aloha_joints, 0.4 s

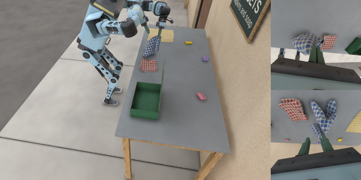R joints 136 38 -86 131 81 -98 81, 442 -141 244, 49 -8 -87, -14 97 -17, 40. L joints 118 -3 -76 61 98 -89 -110, 536 -113 191, -13 -32 -94, 12 -95 30, 2. Torso joints 387. Base. Camera 554 -1558 973, -11 69 -71, 99 15 0
[2.066, -0.049, -1.321, 1.060, 1.709, -1.557, -1.917, 0.02, 2.373, 0.658, -1.499, 2.291, 1.412, -1.719, 1.409, 0.36, 0.387, 0.000, 0.000, 0.000]

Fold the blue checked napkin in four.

[2.104, -0.030, -1.293, 1.067, 1.716, -1.572, -1.732, 0.00, 2.333, 0.850, -1.476, 2.319, 1.461, -1.650, 1.020, 0.39, 0.387, 0.000, 0.000, 0.000]
